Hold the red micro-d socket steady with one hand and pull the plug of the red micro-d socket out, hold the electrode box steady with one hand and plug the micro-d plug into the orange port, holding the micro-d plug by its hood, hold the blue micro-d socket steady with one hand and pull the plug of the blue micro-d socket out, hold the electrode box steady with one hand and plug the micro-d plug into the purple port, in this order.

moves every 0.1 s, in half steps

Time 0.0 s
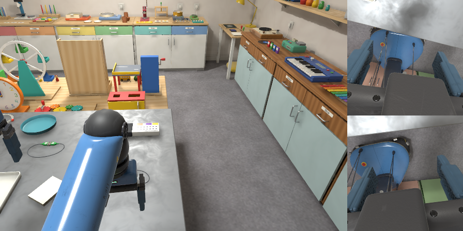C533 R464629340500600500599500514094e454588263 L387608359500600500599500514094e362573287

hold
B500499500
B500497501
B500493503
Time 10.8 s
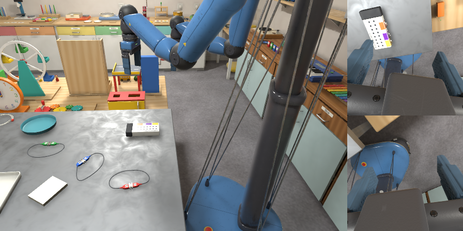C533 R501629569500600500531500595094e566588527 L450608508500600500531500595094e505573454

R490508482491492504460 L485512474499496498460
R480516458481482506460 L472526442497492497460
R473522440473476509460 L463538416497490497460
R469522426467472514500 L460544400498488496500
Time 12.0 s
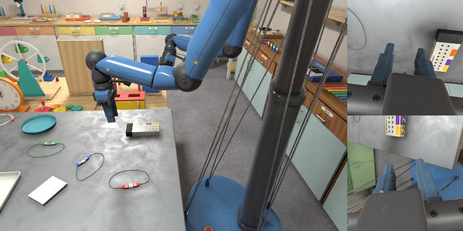C533 R484633525483568429469565570034e564587527 L438636444513599497503503600034e507581428

R482470436459486526500 L525546390500486494500
R482464442460490528500 L532546391500484494500
R483460449458494529500 L542548393501484491500
R483456455458496529500 L551548399501484491500
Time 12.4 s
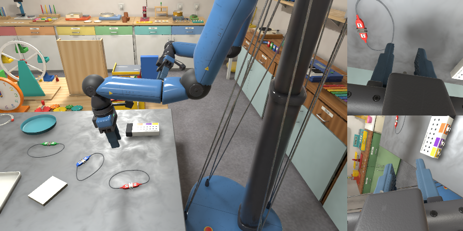C533 R480624513477539411450574545034e563587528 L445647420520598500491502600034e513584420

R485452463458500529500 L559548402501482493500
R483452470459502526500 L565546408501482493500
R485454480462504524500 L565544423502486495500
R486456488466506523500 L561544438502488495500
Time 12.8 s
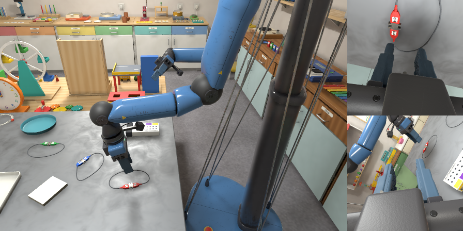C533 R476614507471506405436572524034e562587528 L459658401524597505479500598034e521586415

R487466495473508518500 L542544465500492496500
R491478499481506512500 L519542488
R496490502 L506526498500500500500
R498496501496502502500 L500508500
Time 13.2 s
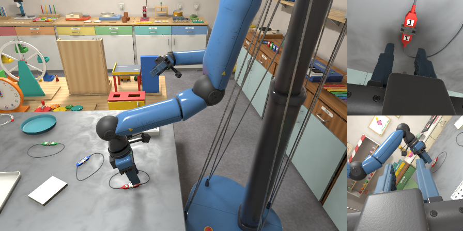C533 R475610507467493406431570519034e561587528 L463665397525597506476500597034e522586414

hold
hold
hold
hold
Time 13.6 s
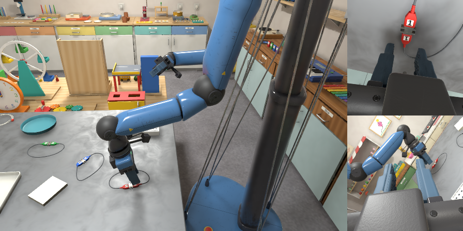C533 R475610507467492406431570519034e561587528 L463665397525597506476500597034e522586414

L505528502
L510552502
L507540501
L502518499
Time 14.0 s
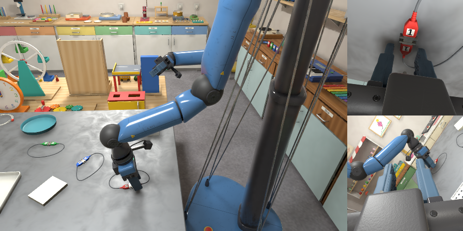C533 R475610507467492406431570519034e561587528 L465673398525597506476500597034e521586414

L502506499
hold
hold
L500500500500498500466
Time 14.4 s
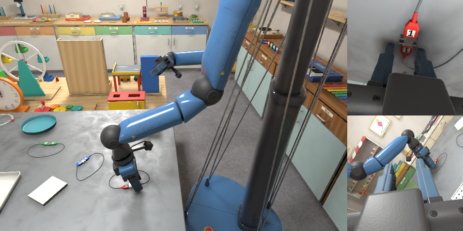C533 R475610507467492406431570519034e561587528 L465673398525597506476500597034e521586414

hold
L500500500500500500500
hold
hold
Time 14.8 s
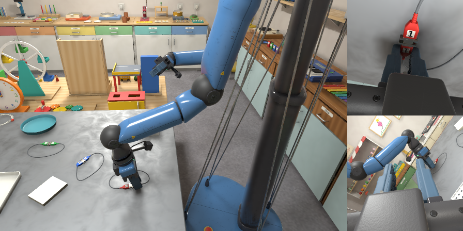C533 R475610507467492406431570519034e561587528 L465673398525597506476500597016e521586414

hold
hold
hold
R498504496 L500478504502498499500
R498508494 L496458517504492500500
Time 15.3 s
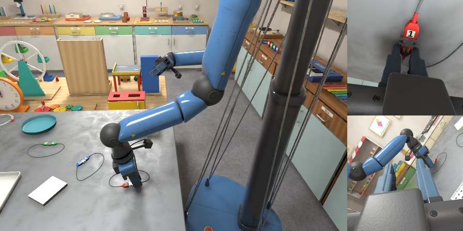C533 R474611506467492406431570518034e561587528 L465670399525597508474499597016e522586414

R499512492 L490462554517472499500
R498514490 L487476592533450495500
R496514491 L483478609542442491500
R496516491 L479470611544442486500
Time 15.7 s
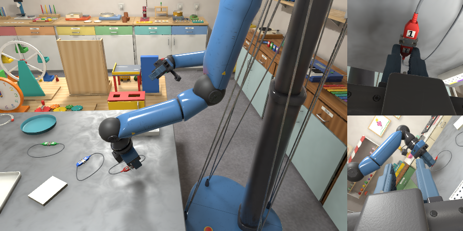C533 R474614504467492406431570518034e560587528 L462664418521590538442480579016e523586415

R498516490501498497500 L478458607544442480500
R498516490 L479448604546444474500
R497514488500500500500 L480438602549448471500
R497512488 L481432599549452467500
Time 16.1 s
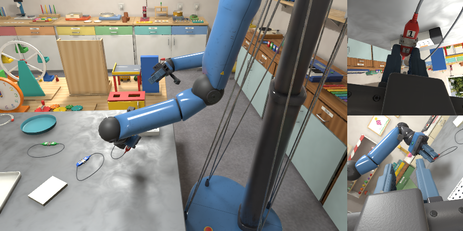C533 R473617502468492406431570518034e558587528 L457652441515567572412476541016e522586415

R497510488 L485428599548458460500
R497508488 L490426602549462456500
R497506488 L496424599550466453500
R497504488 L501424595550470449500
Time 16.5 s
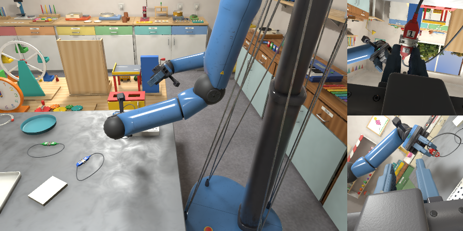C533 R472619499468492406431570518034e558587528 L456636463510533594401500510016e523587417

R497502488 L503426585549476445500
R495500489 L506426576548482443500
R496500491 L507428562544486440500
R498500490 L506432552544490438500
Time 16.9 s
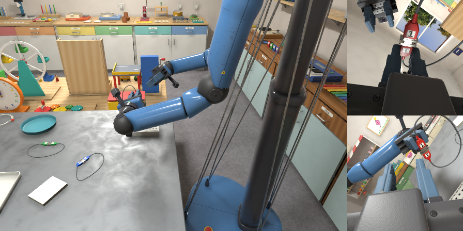C533 R471619497467492406431570518034e557586528 L457620478504497600409542505016e527587419

R497498488 L503438538541494444500
R497498488 L503448527536496450500
R498498490 L502462516527500461500
R498498490 L502474510521500472500
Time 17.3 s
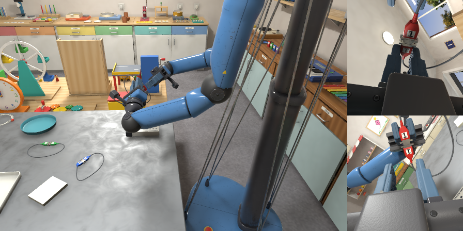C533 R471619494467492406431570518034e557587527 L458610484497474596428568516016e529588420

R498498490 L500486504511500485500
R496500491
R497500493 L500498500
hold
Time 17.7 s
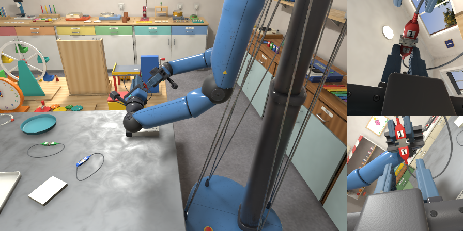C533 R470619492467492406431570518034e557587527 L458609484496471596431570518016e530588420

R501500497
hold
hold
L500500500
L500502500
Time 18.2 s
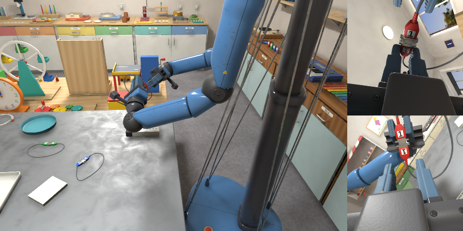C533 R470619492467492406431570518034e557587527 L458609484496471596431570518016e530588420

R500508500e500508500 L500508500e498508501
R500522500e500524500 L500522500e498524501
R500538500e498536501 L500538500e498536501
R500548500e494540502 L500548500e494540500
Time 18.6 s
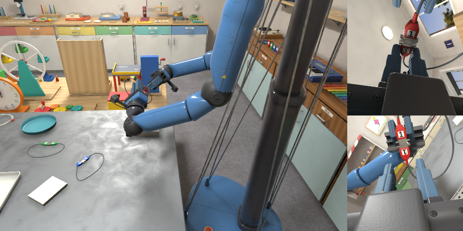C533 R470624492467492406431570518034e557591527 L458614484496471596431570518016e530592420

R500546500e496540502 L500546500e494540500
R500542500e498540501 L500542500e496540502
R500540500e498540501 L500538500e498540501
R500538500e500540500 L500536500e500540500
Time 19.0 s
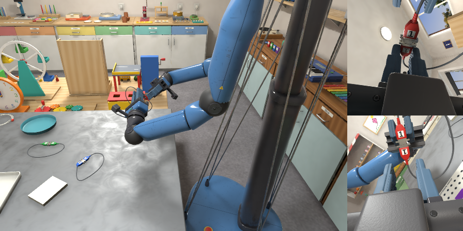C533 R470634492468492406431570518034e556600527 L458624484496471596431570518016e529601420

R500538500e500540500 L500538500e500540500
R500534500e504540498 L502536499e502540499
R500522500e508538499 L500522500e508538499
hold
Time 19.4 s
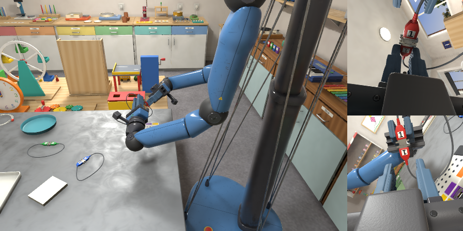C533 R470641492467492406431570518034e557609527 L458631484496471596431570518016e530610420

hold
hold
hold
hold
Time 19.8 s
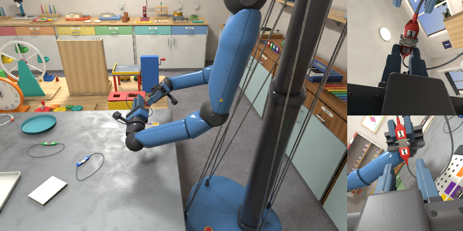C533 R470641492467492406431570518034e557609527 L458631484496471596431570518016e530610420

R494500485501500502500
R487498469502498504500
R486498462
R490498465
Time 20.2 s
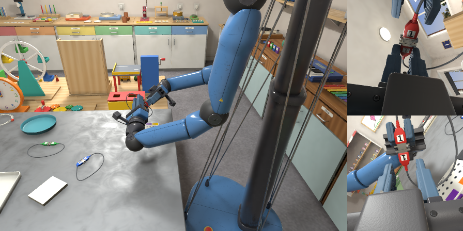C533 R468641487469492405430569518034e555609526 L458631484496471596431570518016e530610420

R492498475
R496498486
R498500494
hold
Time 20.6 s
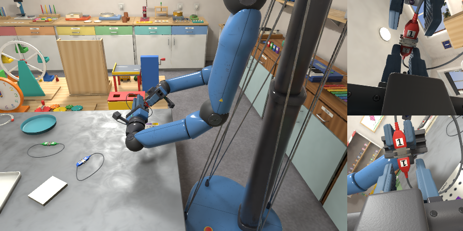C533 R466641483468493405430569518034e555609525 L458631484496471596431570518016e530610420

R500498500
R502498499500500500466
hold
hold
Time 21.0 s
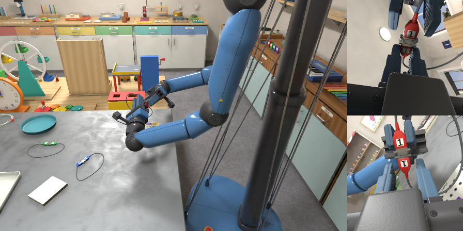C533 R467640483468493405430569518034e555609525 L458631484496471596431570518016e530610420

hold
hold
hold
R500500500
hold
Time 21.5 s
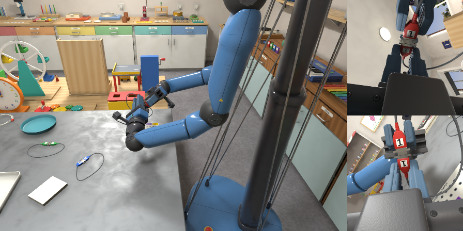C533 R467641483468493405430569518016e555609525 L458631484496471596431570518016e530610420

hold
R503502501
R506506500
R509508501
R513512499500500500500
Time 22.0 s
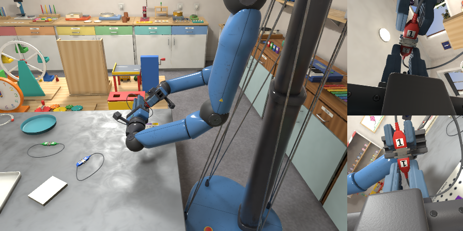C533 R467641483468492406430569518016e555609525 L458632484496472596431570518016e530610420

R515516500 L497496499
R520518500
R523522499
R520518500
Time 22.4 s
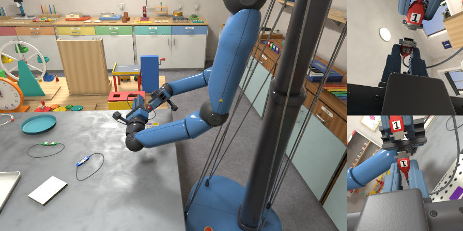C533 R471645483468492406430569518016e557609525 L458631484496471596431570518016e530610420

R509508501
hold
hold
R504504498512492508500 L487516516484510504500
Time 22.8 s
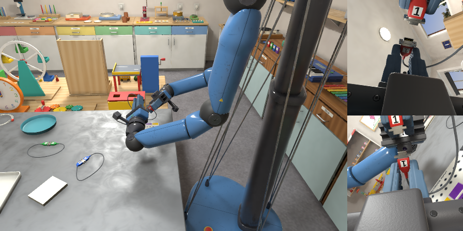C533 R472646483469493405429568518016e558609525 L458632485497473596431570518016e530610420

R510512498526482515500 L472532531465518510500
R512520504539474521500 L453544537448524515500
R514526512547470524500 L440556532436526518500
R511530526551468524500 L429556517430522520500
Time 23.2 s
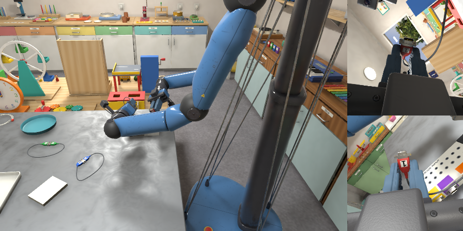C533 R475651484487520403415549521016e555609526 L446642492516513598424565503016e513607423

R507532538555468523500 L425554501427518522500
R501534543556468520500 L431558490428516524500
R494536544557470517500 L442564481429512527500
R480534541557472517500 L452568473429510532500
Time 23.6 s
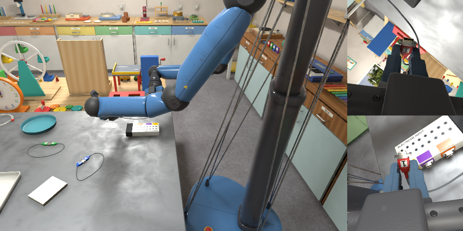C533 R474658494503558419405528516016e550607527 L432656489518564574412545482016e498600428

R470532536557472517500 L457566464430510534500
R458526529558472519500 L454556457433510537500
R450518525558474519500 L451544455439510536500
R446508522552476520500 L457534464454508530500
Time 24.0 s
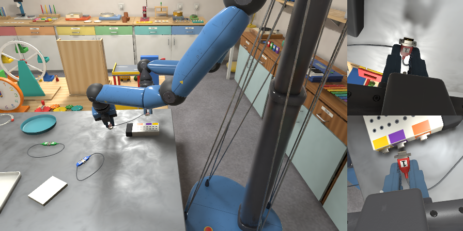C533 R464663501507588452401510504016e541604524 L421667481500593536403509476016e496598434

R449498519544478518500 L471532477470506521500
R459494515537484515500 L488530488485504511500
R470492510526488511500 L498524496
R485494506513494505500 L502512499
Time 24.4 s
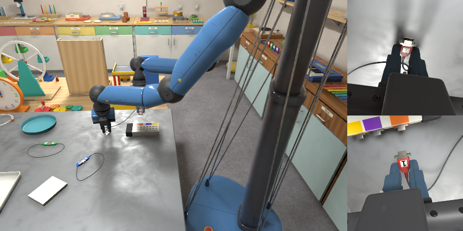C533 R456662504502597475400501493016e535602521 L419673479494596526402500478016e495597436

R494496502503498503500 L502504499
R500500500
hold
hold
hold
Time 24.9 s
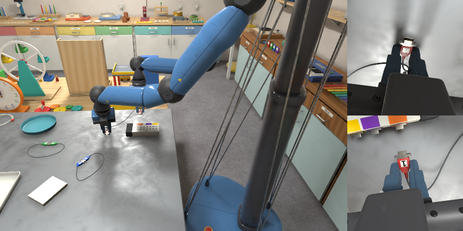C533 R456662504502597476400500493016e534602521 L419673479494596526402500478016e495597436

L500500500500498500514
hold
hold
hold
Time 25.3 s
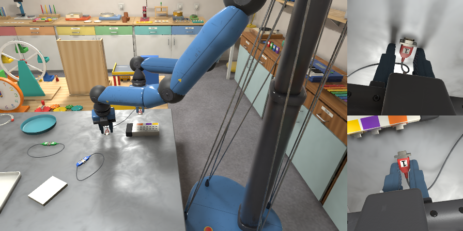C533 R456662504502597476400500493016e534602521 L419673479494596526403500477030e495597436

hold
hold
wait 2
R503496507 L500480500
R504494516 L502462495500504500540
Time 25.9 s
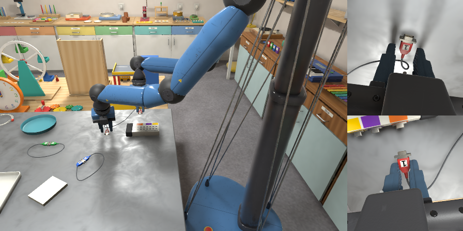C533 R456662505502597476400500493016e535602521 L419670478494596526403500478030e495597436

R507494521 L513456475495522504540
R506492526 L526458454489542511540
R507490527 L534462442486556514540
R509490527 L540466435485564515540
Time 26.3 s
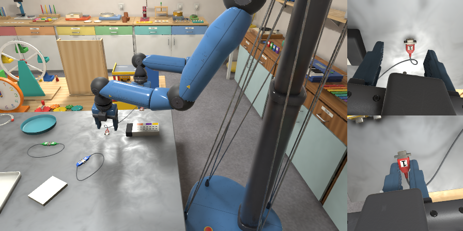C533 R457660510502597475400500493016e536603523 L424661468493598521401491512070e503602432

R510490528 L547468435484568513530
R510494524 L554470443483568511500
R504498509 L563476469482568510500
R498504494 L572486500482568508500
